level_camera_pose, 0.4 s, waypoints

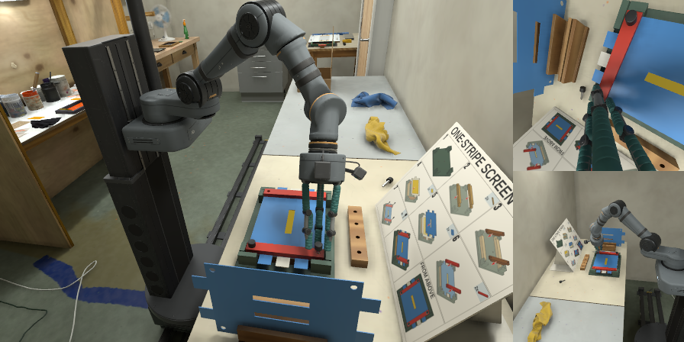R 103 500 501, -11 86 -50, -77 24 59, 31. Base. Camera 572, -4 52 85, 100 7 0
R526625375489586450423524559031 B500500500

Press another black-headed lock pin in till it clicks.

R525619371489586450423524559031
